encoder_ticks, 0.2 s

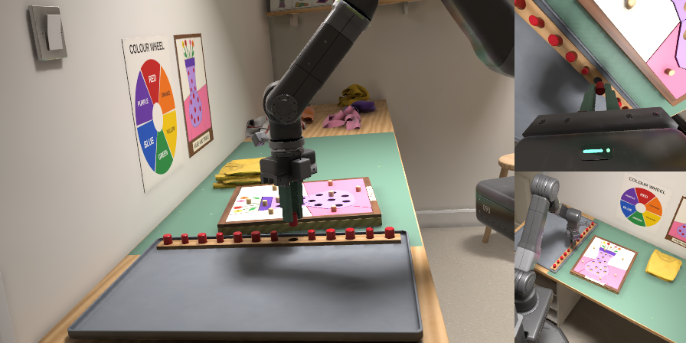R joints 9 49 89 0 42 47, 540 -143 66, 0 0 -100, -83 -56 0, 17. Torso joints 430. Base. Camera 733 960 420, -11 -97 -23, -98 14 -10
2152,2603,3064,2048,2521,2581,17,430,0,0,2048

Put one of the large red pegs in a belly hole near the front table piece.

2191,2557,3092,2048,2540,2536,10,430,0,0,2048
